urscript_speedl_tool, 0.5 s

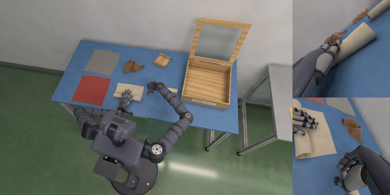R -8 1389 801, 0 100 0, -56 0 83, 18, tips 15 30 125, 21 63 125, 4 64 125, -12 63 122, -28 66 109. L -222 1518 766, 12 87 48, -19 50 -85, 29, tips 56 -104 74, 27 -143 97, 4 -153 102, -17 -145 98, -40 -122 87. Base. Camera 2341, -3 88 47, 100 4 0

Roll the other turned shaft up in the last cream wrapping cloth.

speedl(in_tool([0.000, 0.000, 0.000, 0.00, 0.00, 0.00]), a=5) # right
rq_move(207) # right
set_thumb([0.000, 0.000, 0.000]) # right
set_index([0.000, 0.000, 0.000]) # right
set_middle([0.000, 0.000, 0.000]) # right
set_ring([0.000, 0.000, 0.000]) # right
set_little([0.000, 0.000, 0.000]) # right
speedl(in_tool([-0.001, -0.038, 0.020, 0.03, 0.00, 0.00]), a=5) # left
rq_move(173) # left
set_thumb([-0.004, -0.001, 0.000]) # left
set_index([0.000, 0.000, 0.000]) # left
set_middle([0.000, 0.000, 0.000]) # left
set_ring([0.000, 0.000, 0.000]) # left
set_little([0.000, -0.002, -0.002]) # left
set_base([0.000, 0.000, 0.000])
